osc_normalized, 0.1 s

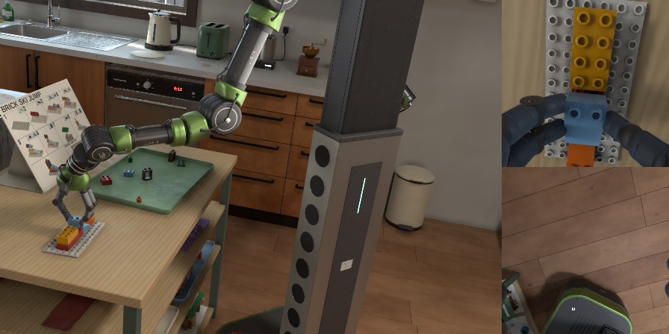R 307 -570 99, 4 -6 -100, -83 -56 0, 126, tips 0 -75 146, 12 74 147, -12 74 147. L 166 726 65, -3 -3 -100, 66 75 -4, 25, tips 0 21 144, 12 -21 146, -12 -22 146. Base. Camera -1173 1130 814, 75 -54 -38, -54 -83 12

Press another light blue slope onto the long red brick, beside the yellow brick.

[0.000, 0.000, 0.000, 0.000, 0.000, 0.000, -1.00, 0.000, 0.000, 0.000, 0.000, 0.000, 0.000, 0.000, 0.000, 0.000, -0.004, -0.001, -0.015, 0.000, 0.000, 0.000, 0.83, 0.000, 0.000, 0.000, 0.000, 0.000, 0.000, 0.000, 0.000, 0.000, 0.000, 0.000, 0.000]
